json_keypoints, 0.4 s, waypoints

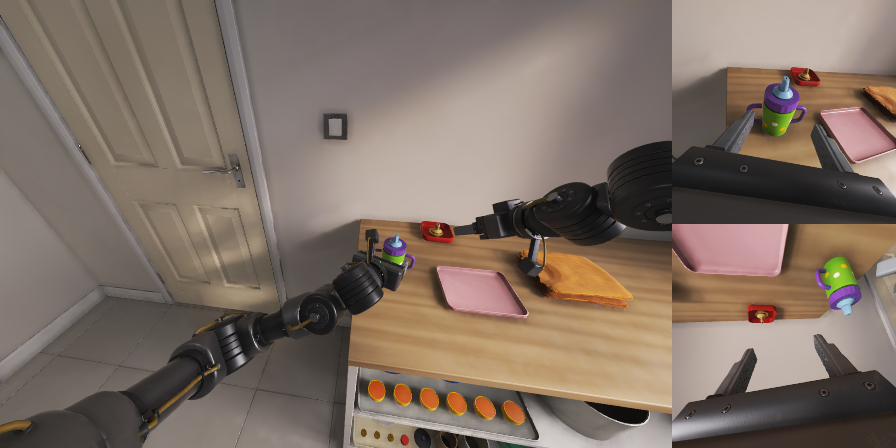R 620 -266 220, 74 20 -64, -30 95 -6, 80. L 595 -69 119, 84 -37 -39, -40 -92 0, 79. Base. Camera 138 12 525, 83 11 -55, 13 -99 0
{"right": {"points": [530.7, -290.2, 296.8, 634.7, -313.7, 222.6, 604.3, -219.0, 216.8]}, "left": {"points": [493.9, -25.0, 165.6, 575.5, -114.6, 118.9, 615.2, -23.8, 119.1]}, "base": [0.0, 0.0, 0.000]}

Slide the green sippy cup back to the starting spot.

{"right": {"points": [531.1, -291.0, 296.7, 635.0, -314.9, 222.3, 604.8, -220.0, 216.6]}, "left": {"points": [491.3, -23.5, 174.1, 571.8, -113.0, 125.5, 611.7, -22.3, 125.7]}}
